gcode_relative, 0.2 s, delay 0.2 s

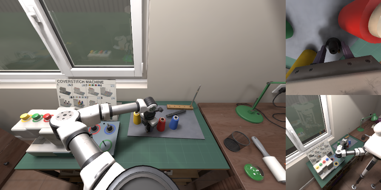R 629 -38 29, -1 0 -100, -74 -67 1, 49. Base. Head 0 42. Camera 254 0 658, 74 0 -67, 0 -100 0

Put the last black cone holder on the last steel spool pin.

G91 G1 X0.0 Y0.0 Z0.0 A0.0 B0.0 C0.0 S35.1
